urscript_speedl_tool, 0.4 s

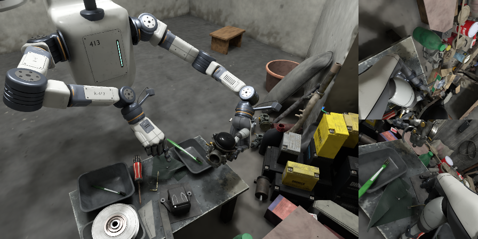R -91 603 546, 0 100 -1, 79 -1 -62, 71, tips 15 -12 123, 15 104 124, 7 44 74, -9 40 66, -22 39 60. L 164 563 499, -58 0 -82, -23 -96 17, 6, tips 12 -31 124, 20 -41 122, -1 -64 127, -14 -66 122, -27 -54 109. Camera 916, -1 64 77, 100 2 0

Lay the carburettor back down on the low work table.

speedl(in_tool([0.001, 0.003, 0.002, 0.00, 0.00, 0.00]), a=5) # right
rq_move(97) # right
set_thumb([0.000, 0.026, 0.002]) # right
set_index([0.000, -0.035, 0.003]) # right
set_middle([0.000, 0.000, 0.000]) # right
set_ring([0.000, 0.000, 0.000]) # right
set_little([0.000, 0.000, 0.000]) # right
speedl(in_tool([0.002, -0.006, 0.000, 0.04, -0.06, 0.03]), a=5) # left
rq_move(255) # left
set_thumb([0.000, 0.000, 0.000]) # left
set_index([0.000, 0.000, 0.000]) # left
set_middle([0.000, 0.000, 0.000]) # left
set_ring([0.000, 0.000, 0.000]) # left
set_little([0.000, 0.000, 0.000]) # left
